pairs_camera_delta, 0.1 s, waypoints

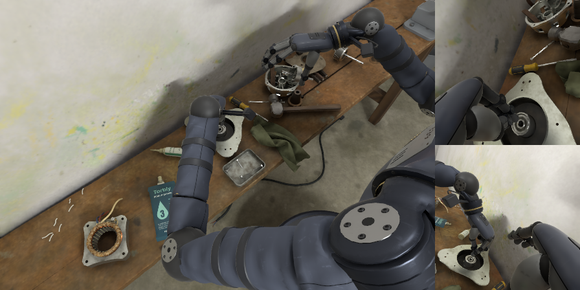R 181 -192 792, -44 62 65, -90 -31 -31, 96, tips 15 -12 123, 21 106 124, 4 106 125, -13 107 122, -28 104 102. L 4 -67 897, 3 51 86, -10 86 -50, 0, tips 15 -52 121, 23 -48 124, 5 -47 123, -10 -43 56, -22 -42 51. Base. Camera 783, -3 -53 -85

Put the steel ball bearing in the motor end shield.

R: position x=-1 y=+0 z=+0 rotation rx=+0.0 ry=+0.4 rz=+0.4 | L: position x=+12 y=-18 z=+4 rotation rx=+2.8 ry=+0.9 rz=+5.2 thumb thumb_x=+1 thumb_y=+6 thumb_z=-1 index index_x=+0 index_y=-6 index_z=-1 middle middle_x=+1 middle_y=-9 middle_z=+0 ring ring_x=+0 ring_y=+2 ring_z=+5 little little_x=+0 little_y=+1 little_z=+3 | base forward=+0 left=+0 turn_left=+0.1
